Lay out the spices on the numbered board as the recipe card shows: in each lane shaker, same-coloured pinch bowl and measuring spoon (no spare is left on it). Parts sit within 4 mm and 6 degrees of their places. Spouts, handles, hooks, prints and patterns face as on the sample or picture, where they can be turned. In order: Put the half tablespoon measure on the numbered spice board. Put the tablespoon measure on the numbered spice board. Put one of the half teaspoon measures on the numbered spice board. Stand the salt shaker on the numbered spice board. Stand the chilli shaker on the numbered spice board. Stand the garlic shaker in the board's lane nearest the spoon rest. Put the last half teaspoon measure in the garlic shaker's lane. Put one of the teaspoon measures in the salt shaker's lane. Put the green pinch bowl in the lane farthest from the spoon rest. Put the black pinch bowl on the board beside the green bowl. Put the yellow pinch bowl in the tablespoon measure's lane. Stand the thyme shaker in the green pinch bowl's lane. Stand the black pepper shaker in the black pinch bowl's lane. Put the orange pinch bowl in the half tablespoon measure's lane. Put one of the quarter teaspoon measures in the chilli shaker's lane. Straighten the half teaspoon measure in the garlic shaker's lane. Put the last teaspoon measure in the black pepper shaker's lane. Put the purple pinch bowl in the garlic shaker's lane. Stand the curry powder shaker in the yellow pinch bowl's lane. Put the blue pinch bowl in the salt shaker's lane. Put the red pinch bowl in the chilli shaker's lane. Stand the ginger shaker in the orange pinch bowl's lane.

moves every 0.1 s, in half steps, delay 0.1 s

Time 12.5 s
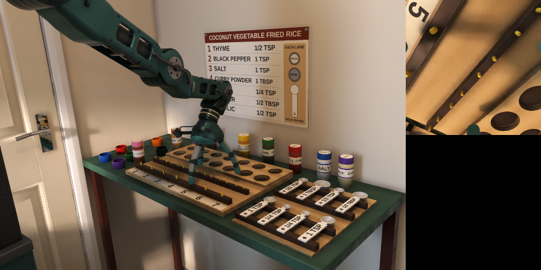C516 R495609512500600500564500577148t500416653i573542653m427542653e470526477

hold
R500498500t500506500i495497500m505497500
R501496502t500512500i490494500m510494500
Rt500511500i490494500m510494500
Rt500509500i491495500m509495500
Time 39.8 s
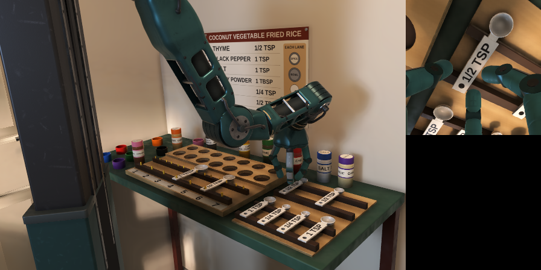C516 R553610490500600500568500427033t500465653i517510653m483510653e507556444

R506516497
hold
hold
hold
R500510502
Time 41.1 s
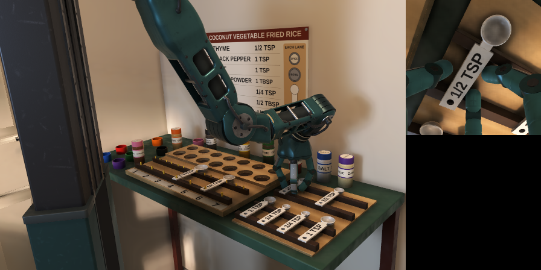C516 R554617489500600499567499426033t500465653i517510653m483510653e508555445

hold
hold
hold
Rt500502500
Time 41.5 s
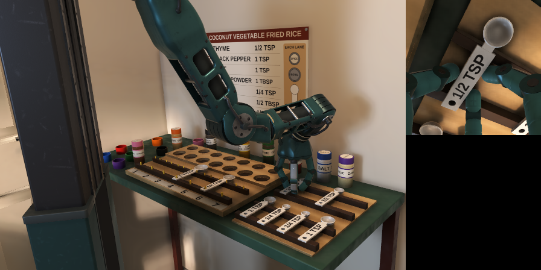C516 R554617489500600499567499426027t500474653i517510653m483510653e509555445

Rt500503500
Rt500504499
Rt500504498
Ri500500499m501499499
Rt500503498
Rt500502498
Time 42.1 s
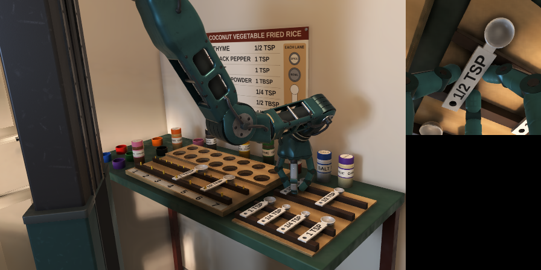C516 R554617490500600499567499426027t500475652i517510653m483510653e509555445

Rt500501499m502499499
Ri499499499
R500496500
R498482502
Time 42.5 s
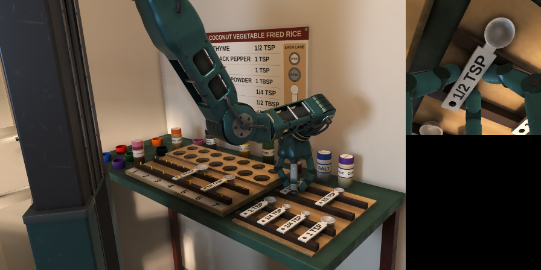C516 R554617489500600499567499426027t500475652i517510652m483510652e509555445

R491470505
R472464516
R448466531
R421474548
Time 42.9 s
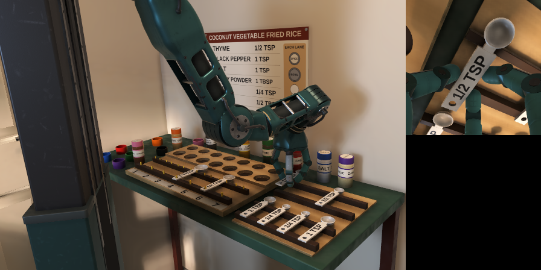C516 R550611492500600499567499426027t500475652i517510652m483510652e507556445

R401480560
R391486566498500500500
R390492568
R391494566500500500500
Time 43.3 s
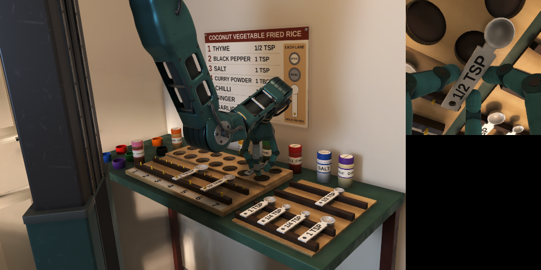C516 R529607505501600498567498426027t500475652i517510651m483510652e496559446

R391494566500500500500
R391496566
R390494568500500500500
R390494568
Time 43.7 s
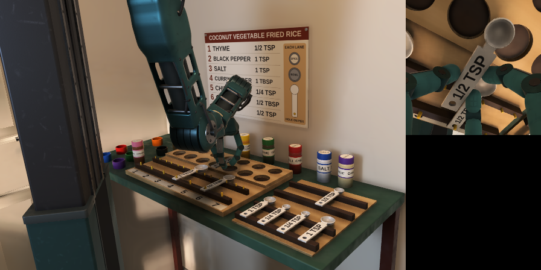C516 R504606520502600497567497426027t500475652i517510651m483510652e488560450

R390496568500500500500
R390496568
R391494566500498500500
R393496567
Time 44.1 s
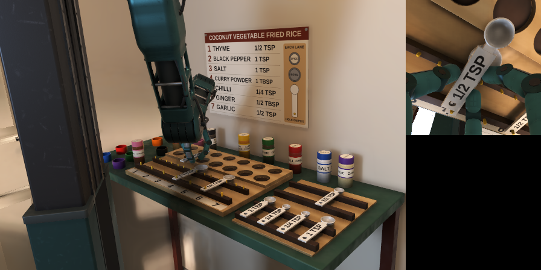C516 R480605535502600496567496426027t500475652i517510651m483510652e481557458

R390498568500500500500
R391500566
R397502563500500500500
R414512553
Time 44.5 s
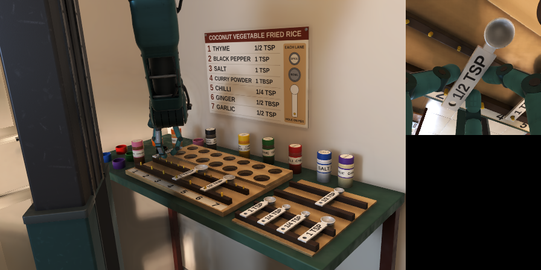C516 R456605550503600495568494427027t500475652i517510651m483510652e473550472

R434520542
R460526525502500500500
R482526512
R496518503
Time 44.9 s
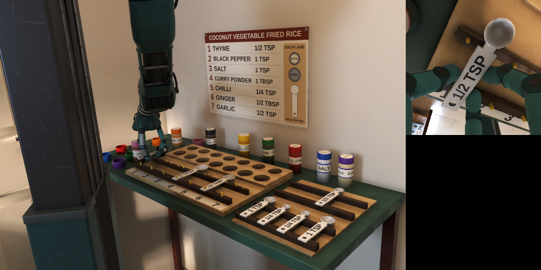C516 R443609558504600495568494427027t500475652i517510651m483510652e465542483

hold
R502500500500500500500
hold
hold
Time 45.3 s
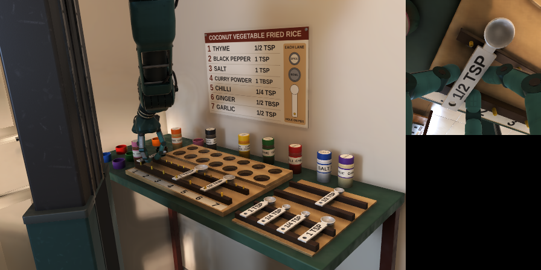C516 R443611558503600495568494427027t500475652i517510651m483510652e465541484

R500508500502500502500
R500514500501500504500
R500518498499500504500
R500516500
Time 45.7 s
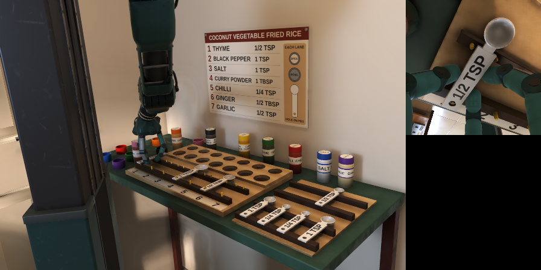C516 R443613558502600495568496427027t500475652i517510651m483510652e465541484

R500510498
hold
hold
R500500500t500490500i500500501m500500501
Rt500484499i500500502m499500501
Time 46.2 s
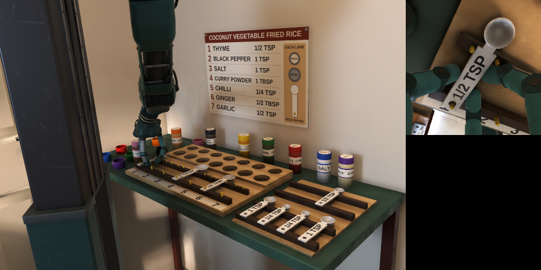C516 R443615558501600495568496427027t500475652i517510651m483510652e465540484

Rt500482499
Rt500495500
Rt500504501i500500499
Rt500508501i500500499
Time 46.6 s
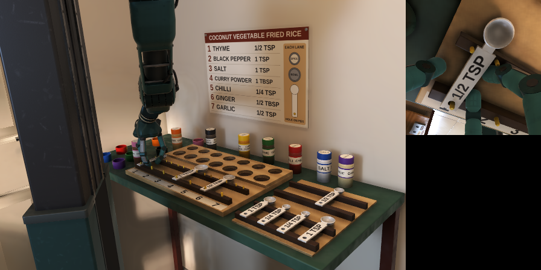C516 R443615558501600495568496427038t500458651i517510653m483510653e465540484

Rt500505501
hold
hold
hold
R502500496t500505500i509505500m491505500
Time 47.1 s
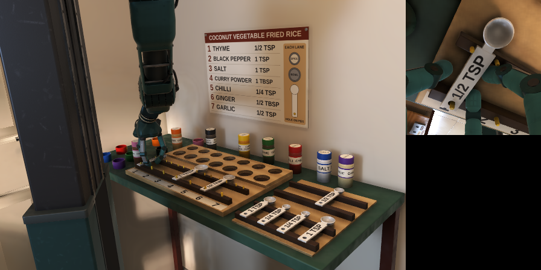C516 R443615558501600495568496427033t500465652i517510652m483510653e465540484

R507498493t500499500i514508500m487508500
R509484493t500496500i515509500m486508499
R513470492i515509501m485508500
R532460488502500498500i513507501m487507500
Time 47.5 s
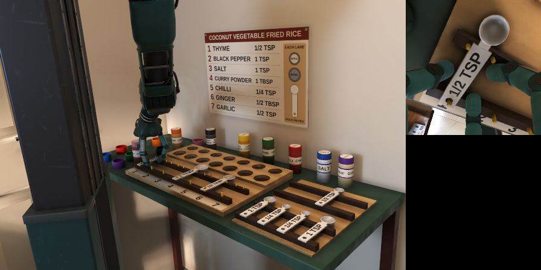C516 R444613557501600495568496427044t500465652i524514651m476514652e466542483

R553460481504498497500i504502500m496502500
R581464470504498497500i499500500m501500500
R604470463504498497500
R616476459505496495500
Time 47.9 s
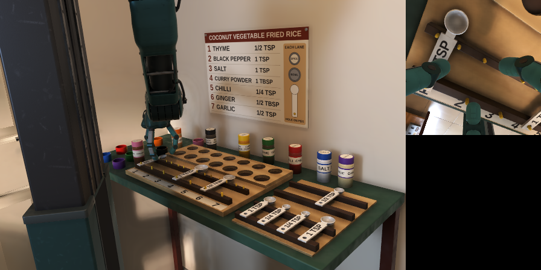C516 R455605553503600498568497427062t500462652i535520652m465520652e471548475

R621480457505496495500
R623482457505496495500
R623482457505496493500
R623484457505496493500
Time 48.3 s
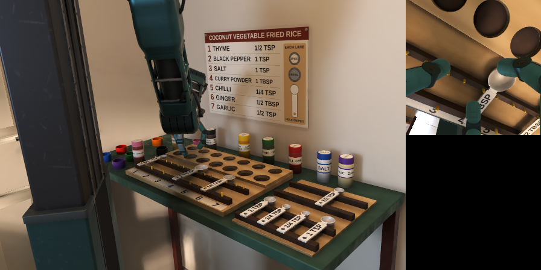C516 R481600544506600503570498429060t500462652i533519652m467519652e481554465

R622484459505496495500
R620484459503498494500
R620484459505498493500
R623484457505496493500
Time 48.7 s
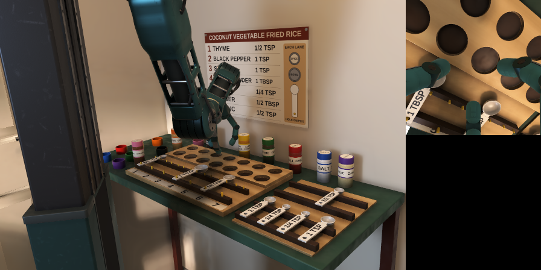C516 R508596535510599508572498431059t500462652i533519652m467519652e490556459

R623484457505496495500
R622484459505496495500
R622484459505498493500
R623484457505498493500
